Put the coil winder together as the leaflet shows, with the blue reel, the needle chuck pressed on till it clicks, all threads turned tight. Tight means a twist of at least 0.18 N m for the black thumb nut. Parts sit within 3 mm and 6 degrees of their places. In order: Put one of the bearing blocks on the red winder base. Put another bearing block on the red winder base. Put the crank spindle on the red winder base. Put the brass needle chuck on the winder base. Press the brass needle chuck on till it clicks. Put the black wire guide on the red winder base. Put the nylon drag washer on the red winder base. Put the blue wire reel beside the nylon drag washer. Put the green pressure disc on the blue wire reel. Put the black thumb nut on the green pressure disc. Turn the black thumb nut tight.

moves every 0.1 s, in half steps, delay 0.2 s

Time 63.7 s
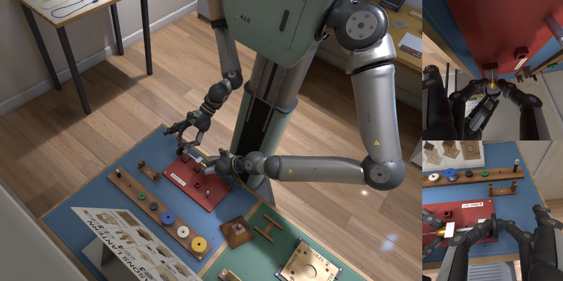C553 R496742421449567446426497567003t500492643i523578645m500513646r477586642e527677533 L518747400437570535435478428016t500518644i523406636m500484647r477406637e621656348

Lt500501500m500499500
Li500495496m500498500r500495496
Lt500499501i500494495r500494495
Lt500501501i500491492m500502500r500491492
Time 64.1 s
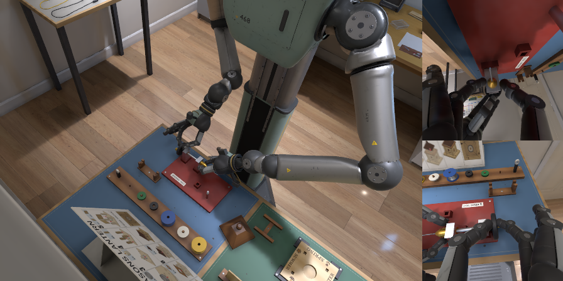C553 R495742421449567446425497567003t500492643i523578645m500513646r477586642e527677533 L517747401437570535435478428023t500522644i523407637m500481647r477407637e621657348

Lt500498501m500505500
L499500503t500496500
Lm500505500
Lt500495500m500505500
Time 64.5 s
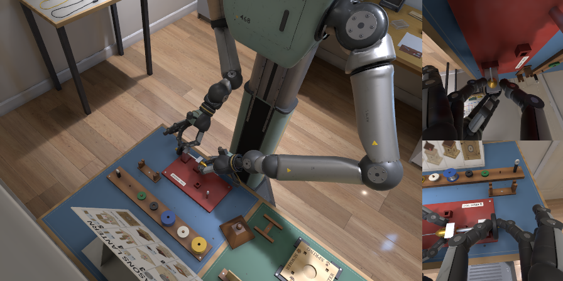C553 R495742421449567446425497567003t500492643i523578645m500513646r477586642e527677533 L517747401437570535435478428019t500520645i523402633m500484647r477402633e621657348

Lt500496500m500501500
Lt500496499i500496496m500509497r500496496
Lt500486494i500499499m500524488r500498498
Lt500478489i500502501m500536478r500501501
Lt500475487i500504503m500538476r500504503
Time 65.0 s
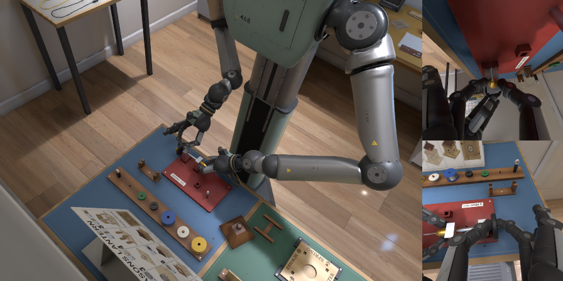C553 R495742421449567446426497567003t500492643i523578645m500513646r477586642e527677533 L517747401437570535435478428014t500517645i523402633m500486647r477402633e621657348

Lt500475487i500505504m500538476r500505504
L504498498i500503502r500505504
L507498496i500502501r500505504
Rm500463477 L507498496
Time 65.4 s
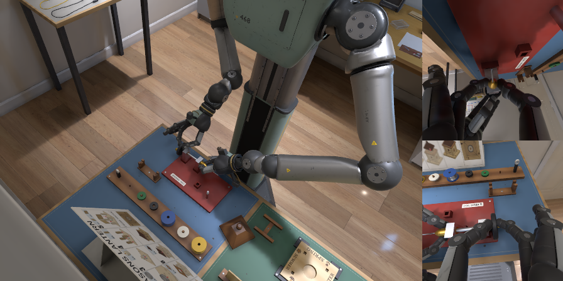C553 R495742421449567446425497567003t500492643i523578645m500513646r477586642e527677533 L517747401437570535435478428011t500516644i523409638m500487646r477406636e621657348

R498498505 L507498496i500503502
Li500505503
L505500497
hold
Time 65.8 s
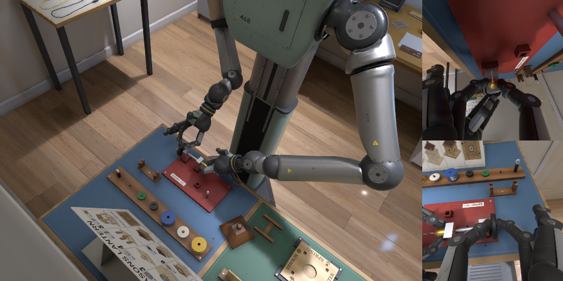C553 R496742421449567446425498566003t500491643i523578645m500512646r477586642e527677533 L518747401437570535435478428011t500516644i523411640m500487646r477412641e621656348

hold
Li500502501
Rt500512494m500480491r500501499 Lt500487495i500501500m500521491r500499499
Rt500501500m500499500r500501500 Lt500499500i500499500m500501500r500499500
Rt500499500m500501500 Lt500501500m500499500
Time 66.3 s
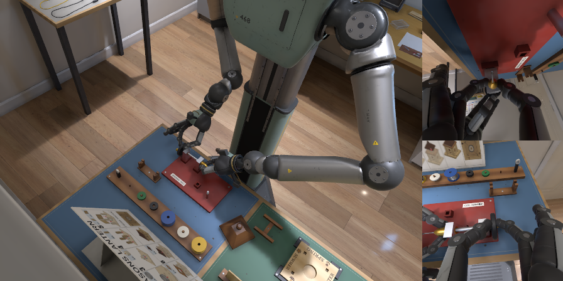C553 R496742421449567446425498566003t500491643i523578645m500512646r477586642e527677533 L518747401437569535435478428011t500516644i523417643m500487646r477413641e621656348

Rr500501499 Li500499500r500499499
Rt500500499m500500499 Lt500501499i500501500m500501499
Rt500499499i500502499m500500499 Lm500500499
Rt500495500i500503499m500504500r500503499 Lt500505500i500499499m500496499r500499499
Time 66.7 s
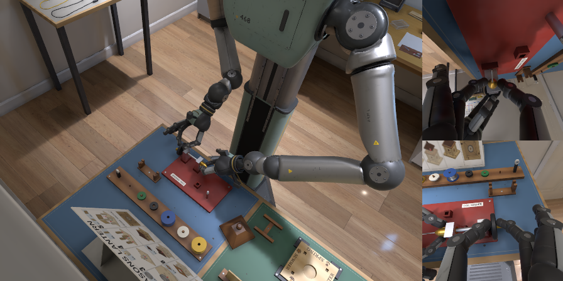C553 R495742421449567446425497567008t500488644i523578645m500514647r477586642e526677533 L518747400437570535435478428016t500518644i523414642m500484647r477413641e622656348

Rt500491501i500513493m500507500r500509494 Lt500510500i500487491m500490499r500492495
R501500502t500489501i500517490r500511492 Lt500513501i500486491m500487500r500488492
Rt500488502i500517489m500503500r500506495 Lt500512501i500481486m500488501r500489492
Rt500488502r500510492 Lt500507500i500487490
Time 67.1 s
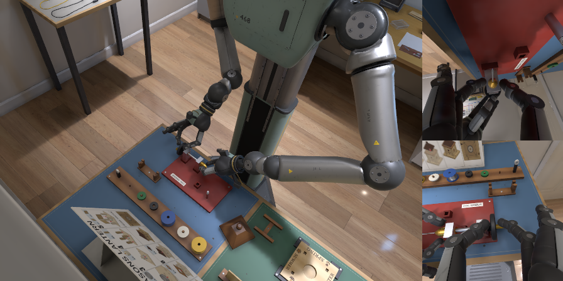C553 R495741421449567446426497567015t500485643i523585642m500518647r477591639e526677533 L519747400437570535435478428027t500523644i523415642m500479646r477409638e622656348

Rt500488503i500507494r500509492 Lt500503500i500492494r500495495
R504502500t500488503i500505496 Lt500501500i500494494m500499500
Rr500504496 Li500496496r500497497
R502500504i500504496r500504496 L501496502
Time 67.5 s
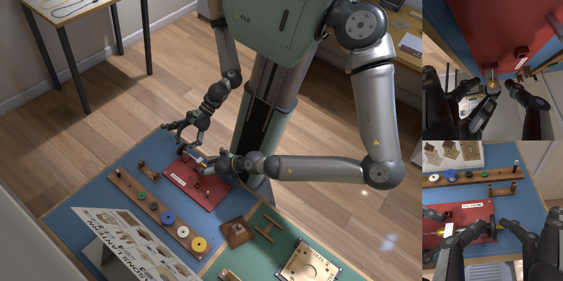C553 R495741421449567445426498567026t500476644i523599632m500520647r477598633e526677533 L519747400437570535435478428045t500532645i523400632m500470647r477401633e622656348

R504496507t500495502i500502498r500504496 L503492501
R508488510t500498501r500504496 L505482497
R512476514t500502500 L509472495
R514466517t500506499 L511464492504494498500
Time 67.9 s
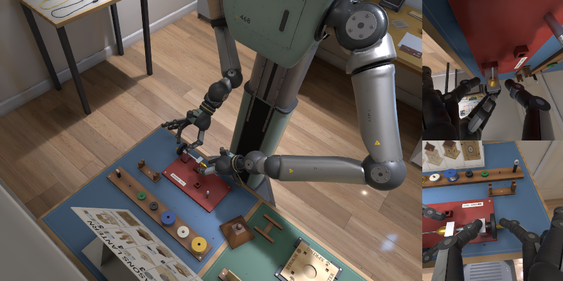C553 R496741422449567446425497567031t500471646i523602629m500520647r477598634e527677534 L519746400437570535435478428045t500532645i523398629m500470647r477401632e622656348

R507464517502500499500t500507499 L512462484511484494500
R489472504505500497500 L508464473518468488500
R465484490510500492500r500504497 L507470462527448483500
R438494475513500491500 L505474454538432477500
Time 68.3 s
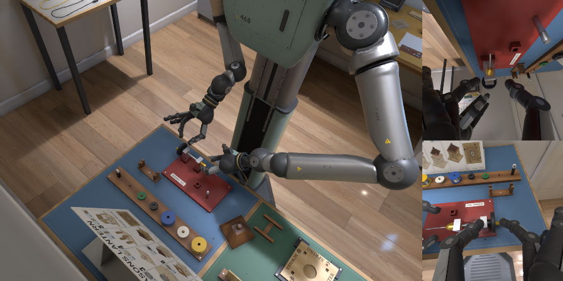C553 R498734424450568446425497566026t500476645i523603629m500520647r477597634e529674537 L521738397437570533441484421045t500532645i523398629m500470647r477401632e627652346

R420506462517500489500e461542441 L503478448545422473500
R409512454520498487500r500504496 L501480443546416472500r500496496
R405512452520498487500 L502482444547414477500e512488498
R404512454519500485500r500504497 L502482444547412481500
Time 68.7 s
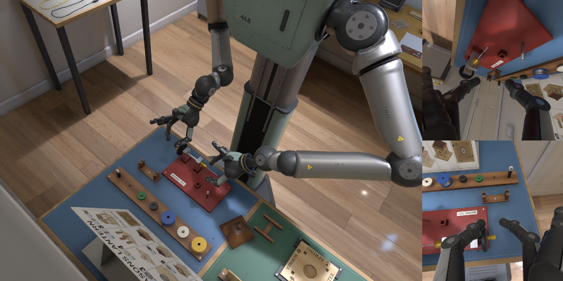C553 R483734418455577454425496566024t500478645i523603629m500520647r477600632e524680529 L522733385435574520490517402045t500532645i523398629m500470647r477401632e633648346

R407514455519500485500 L502482446547410486500
R407512455520498487500 L503482448545410491500
R406512453520498487500r500501499 L504480445543410495500
R410512456517498486500 L503480443546408500500
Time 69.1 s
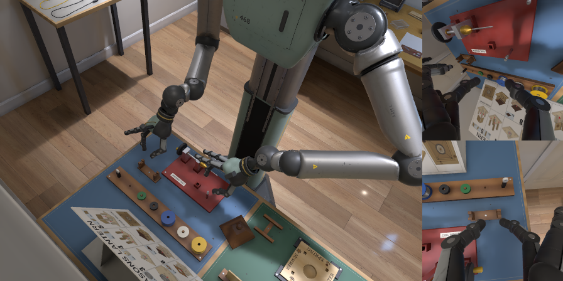C553 R462738407464587466424494565024t500478645i523603629m500520647r477602630e514688511 L523729372437578504553547430045t500532645i523398629m500470647r477401632e636646347

R424510462514500488500 L502482444544408506500e508498502
R442506473511500492500 L502482446543408508500
R462502484507500496500 L502480446542408509500
R480502493504500498500 L502480446542408514500
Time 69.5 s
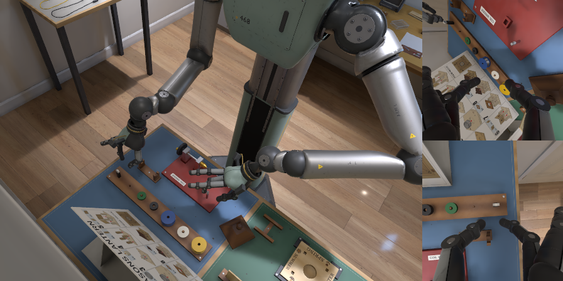C553 R444741398474594478423493564024t500478645i523603629m500520647r477603629e507691488 L523725359439578487579561498045t500532645i523398629m500470647r477401632e639646348

R493500499 L502480446542408518500
L502482446539408522500
L502482444537408525500e494512506
L502482444537410530500
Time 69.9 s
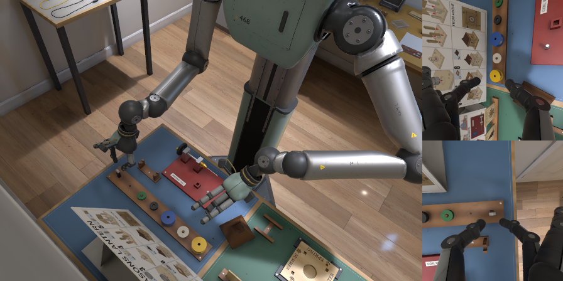C553 R441741396475595480423493563024t500478645i523603629m500520647r477602629e503690482 L524721346444578472549558565045t500532645i523398629m500470647r477401632e640647349

L500482445533412535500
L502482446533410539500
L502482444530412543500e497526520
L501482447528418542500e493532524
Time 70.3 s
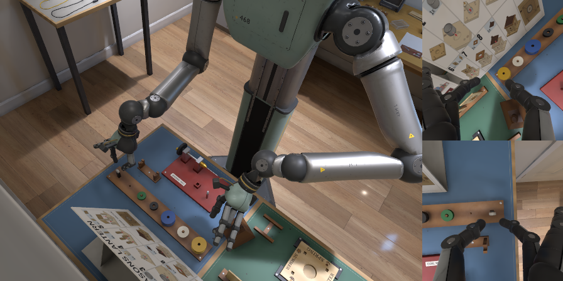C553 R441741396475595480423493563024t500478645i523603629m500520647r477602629e503690482 L524718333450575457481539590045t500532645i523398629m500470647r477401632e640651352

L500484454523426538500e492558548
L502488467518444529500e491566559
R499498503 L502492478511462519500e489554551
L500492488503480510500e490530531
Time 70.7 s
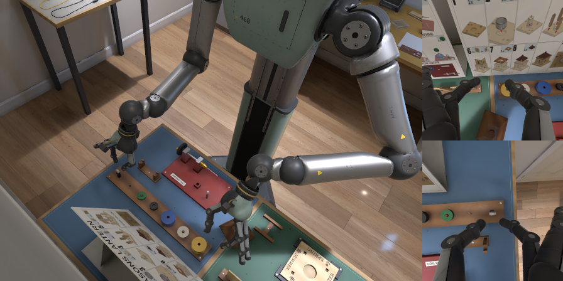C553 R441741396475595480423493563024t500478645i523603629m500520647r477602629e503690482 L525714322458572445426508567045t500532645i523398629m500470647r477401632e639659359

L501496497502492504500e495512512
hold
hold
hold
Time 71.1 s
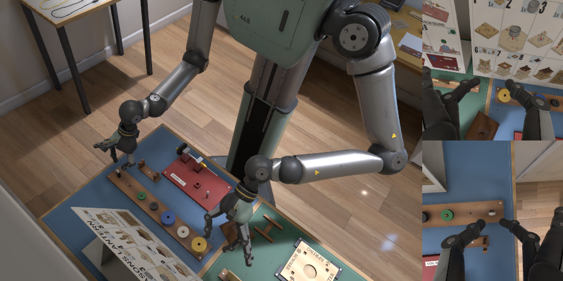C553 R440741396475595480423493563024t500478645i523603629m500520647r477602629e503690482 L525713319460571442417499556045t500532645i523398629m500470647r477401632e637667366

hold
hold
R497500504 L498496505
hold
hold
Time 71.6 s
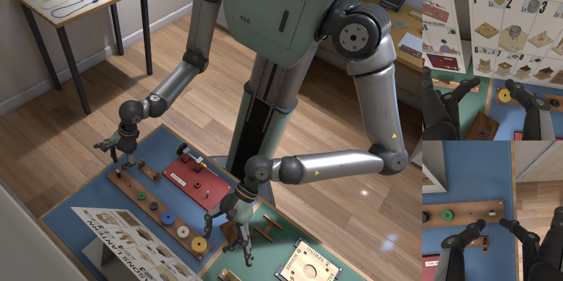C553 R440741396475595480423493563024t500478645i523603629m500520647r477602629e503690482 L525713319460571442417500556045t500532645i523398629m500470647r477401632e638667366

hold
R498506501
R497516499
R495528496
R492538493
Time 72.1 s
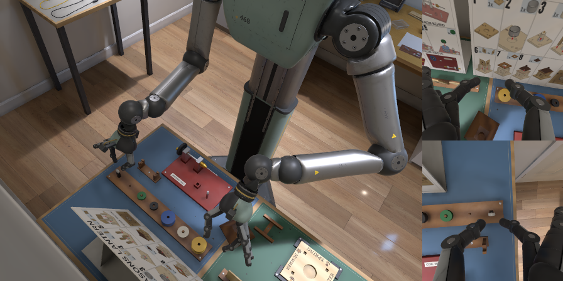C553 R440742396475595480423493563024t500478645i523603629m500520647r477602629e503690481 L525713319460571442417500556045t500532645i523398629m500470647r477401632e637667366

R490538494
R491532496
R495520498
R498510501
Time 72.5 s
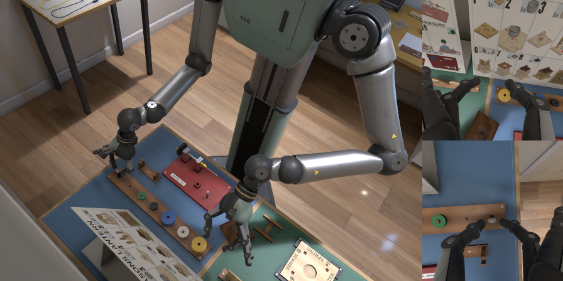C553 R438750394475595480423493563024t500478645i523603629m500520647r477602629e506690476 L525713319460571442417500556045t500532645i523398629m500470647r477401632e637667366

R499504503
hold
hold
Rt500502500m500498500
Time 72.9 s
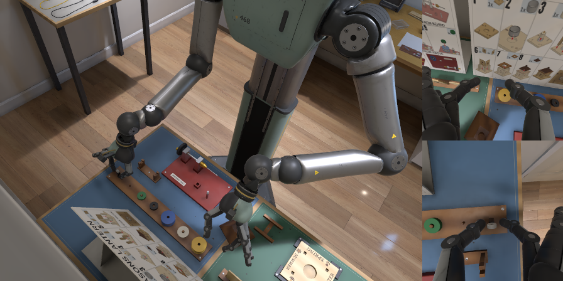C553 R438753394475595480423493563024t500478645i523603629m500520647r477602629e506690476 L525713319460571442417500556045t500532645i523398629m500470647r477401632e637667366

Rt500506500m500495500
hold
Rt500506500m500495500
Rt500506500m500495500
Rt500505500m500495500
Rt500506500m500495500
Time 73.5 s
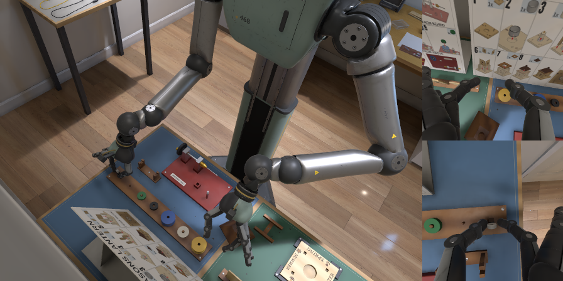C553 R438753394475595480423493563013t500484645i523603629m500515647r477602629e506690476 L525713319460571442417500556045t500532645i523398629m500470647r477401632e637667366

Rt500506500m500495500
Rt500509496i500498502m500486494r500498502
Rt500518490i500494505m500471483r500494505
Rt500525484m500461473
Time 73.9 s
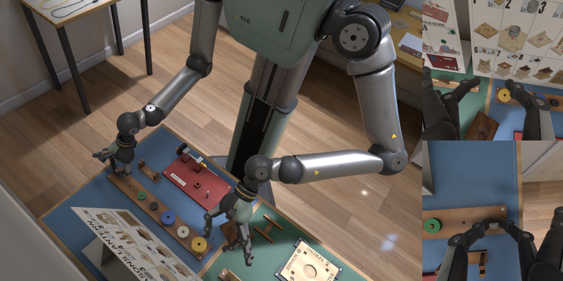C553 R438753394475595480423493563006t500488646i523603629m500512648r477602629e506690476 L525713319460571442417500556045t500532645i523398629m500470647r477401632e637667366

R499496503i500494505m500463474r500494505
R499490503t500525486i500494505m500462475r500494505
R501482502i500494505r500494505
R504474503i500493505m500462474r500493505
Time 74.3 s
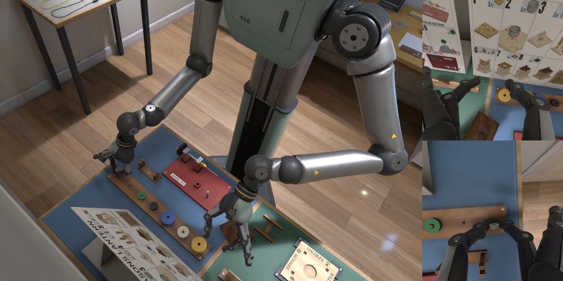C553 R438752394475595480423493563003t500490644i523596634m500511646r477596634e506690476 L525713319460571442417500556045t500532645i523398629m500470647r477401632e637667366

R508464502
R519458501
R544462497i500497502r500498501
R571468496i500497502r500498501
